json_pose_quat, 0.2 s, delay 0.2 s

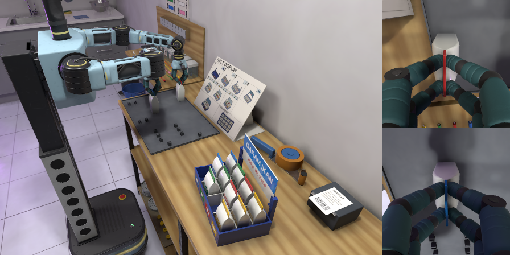R 418 101 128, 0 0 -100, 100 -9 0, 0, tips 18 -7 130, 19 7 131, -19 7 131, -19 -6 131. L 605 160 128, 0 0 -100, -99 15 0, 0, tips 19 5 130, 19 -9 131, -19 -8 131, -19 5 131. Base. Camera 62 -1119 768, 35 74 -57, 90 -44 -1
{"right": {"position": [0.418, 0.101, 0.128], "rotation": [0.001, -0.739, -0.674, -0.001], "gripper": 0.000, "thumb": [0.018, -0.007, 0.130], "index": [0.019, 0.007, 0.131], "middle": [-0.019, 0.007, 0.131], "ring": [-0.019, -0.006, 0.131]}, "left": {"position": [0.605, 0.160, 0.128], "rotation": [0.000, 0.653, -0.758, 0.000], "gripper": 0.000, "thumb": [0.019, 0.005, 0.130], "index": [0.019, -0.009, 0.131], "middle": [-0.019, -0.008, 0.131], "ring": [-0.019, 0.005, 0.131]}, "base": [0.000, 0.000, 0.000]}

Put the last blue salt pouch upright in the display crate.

{"right": {"position": [0.418, 0.098, 0.148], "rotation": [0.001, -0.791, -0.612, 0.001], "thumb": [0.018, 0.016, 0.116], "index": [0.019, -0.028, 0.105], "middle": [-0.019, -0.029, 0.103], "ring": [-0.019, 0.030, 0.103]}, "left": {"position": [0.605, 0.160, 0.197], "rotation": [0.000, 0.652, -0.758, 0.000], "thumb": [0.019, -0.019, 0.115], "index": [0.019, 0.027, 0.105], "middle": [-0.019, 0.026, 0.105], "ring": [-0.019, -0.026, 0.106]}}
